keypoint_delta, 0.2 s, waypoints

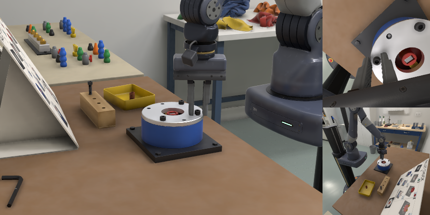R 83 381 1094, 0 100 0, -100 0 3, 19. Base. Camera 1329, 0 33 95, 100 0 0

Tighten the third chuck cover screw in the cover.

R500501499495499518503499482 B500500500
